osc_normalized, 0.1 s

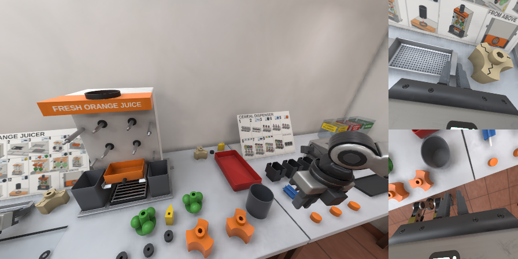R 352 -340 191, 15 0 -99, 0 -100 0, 15. L 527 649 26, 80 11 -59, 13 -99 0, 14. Base. Camera 132 -9 543, 90 -8 -42, -9 -100 0

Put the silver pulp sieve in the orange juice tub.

[0.000, 0.000, 0.000, 0.000, 0.000, 0.000, 0.72, -0.001, -0.001, 0.055, 0.014, -0.001, -0.007, 0.99, 0.000, 0.000, 0.000]
